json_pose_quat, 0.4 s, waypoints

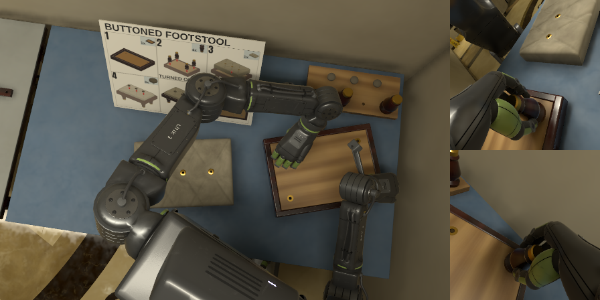R 449 -230 86, 1 0 -100, 64 -77 1, 36, tips 15 22 124, 21 73 126, 4 73 125, -12 68 122, -28 70 109. L 397 25 83, -1 0 -100, 100 -7 -1, 37, tips 15 -21 124, 21 -74 126, 4 -73 125, -12 -68 122, -28 -70 110. Base. Camera 129 47 1236, 15 10 -98, 55 -83 0
{"right": {"position": [0.449, -0.230, 0.086], "rotation": [0.004, 0.941, 0.338, 0.006], "gripper": 0.036, "thumb": [0.015, 0.022, 0.124], "index": [0.021, 0.073, 0.126], "middle": [0.004, 0.073, 0.125], "ring": [-0.012, 0.068, 0.122], "little": [-0.028, 0.070, 0.109]}, "left": {"position": [0.397, 0.025, 0.083], "rotation": [0.002, -0.731, -0.682, 0.004], "gripper": 0.037, "thumb": [0.015, -0.021, 0.124], "index": [0.021, -0.074, 0.126], "middle": [0.004, -0.073, 0.125], "ring": [-0.012, -0.068, 0.122], "little": [-0.028, -0.070, 0.110]}, "base": [0.000, 0.000, 0.000]}

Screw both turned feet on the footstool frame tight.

{"right": {"position": [0.449, -0.230, 0.087], "rotation": [0.006, 0.946, 0.325, 0.005], "gripper": 0.046, "thumb": [0.015, 0.015, 0.124], "index": [0.021, 0.080, 0.125], "middle": [0.004, 0.079, 0.125], "ring": [-0.012, 0.076, 0.122], "little": [-0.027, 0.078, 0.109]}, "left": {"position": [0.397, 0.026, 0.083], "rotation": [0.002, -0.740, -0.673, 0.000], "gripper": 0.048, "thumb": [0.015, -0.014, 0.124], "index": [0.021, -0.080, 0.125], "middle": [0.004, -0.080, 0.125], "ring": [-0.012, -0.077, 0.122], "little": [-0.028, -0.079, 0.110]}}
